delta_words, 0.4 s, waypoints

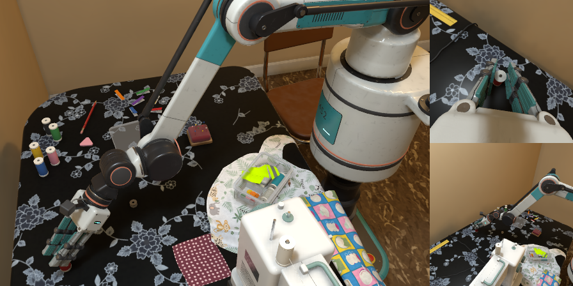R -358 875 513, -57 67 -47, -64 0 77, 26. Camera 942, 1 70 71, 100 -1 0

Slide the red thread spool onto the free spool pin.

R right 31 up 49 near 1 ccw 2 close 26
